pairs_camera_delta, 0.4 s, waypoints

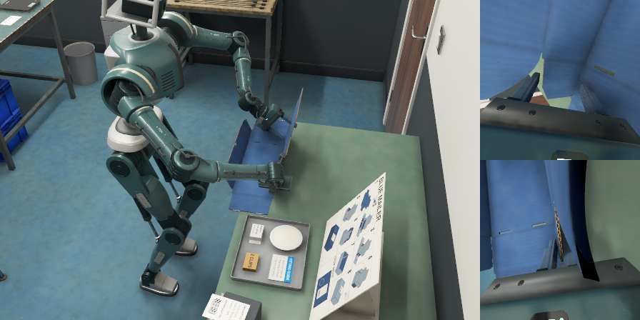R 132 102 1825, 10 28 95, 98 13 -14, 12. L 196 -120 2050, 80 55 24, -57 56 61, 76. Base. Camera 2080, -1 -76 -65

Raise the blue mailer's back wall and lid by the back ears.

R: position x=-1 y=+9 z=+12 rotation rx=+0.0 ry=+0.1 rz=-0.1 grip=-12 | L: position x=-1 y=+11 z=+12 rotation rx=+0.5 ry=-0.6 rz=+1.0 grip=-4 | base forward=+0 left=+0 turn_left=+0.0
